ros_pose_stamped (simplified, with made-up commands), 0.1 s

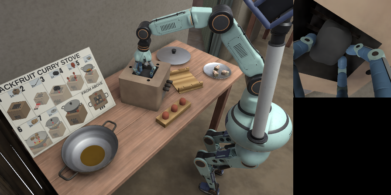R 543 165 164, 8 2 -100, 98 18 8, 43, tips 0 -58 146, 13 9 145, -14 8 144. Base. Camera 14 1025 899, 37 -64 -68, -87 -50 0
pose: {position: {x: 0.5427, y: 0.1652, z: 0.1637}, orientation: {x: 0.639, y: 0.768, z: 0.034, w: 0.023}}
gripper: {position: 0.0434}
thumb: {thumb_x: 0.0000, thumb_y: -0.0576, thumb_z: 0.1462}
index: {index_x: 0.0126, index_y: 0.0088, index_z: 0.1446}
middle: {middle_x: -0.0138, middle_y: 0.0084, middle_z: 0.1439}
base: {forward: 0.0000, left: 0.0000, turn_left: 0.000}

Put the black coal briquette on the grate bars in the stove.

pose: {position: {x: 0.5427, y: 0.1652, z: 0.1627}, orientation: {x: 0.639, y: 0.768, z: 0.033, w: 0.023}}
gripper: {position: 0.0284}
thumb: {thumb_x: 0.0000, thumb_y: -0.0388, thumb_z: 0.1447}
index: {index_x: 0.0101, index_y: -0.0039, index_z: 0.1395}
middle: {middle_x: -0.0136, middle_y: -0.0009, middle_z: 0.1413}
base: {forward: -0.0001, left: 0.0000, turn_left: 0.000}
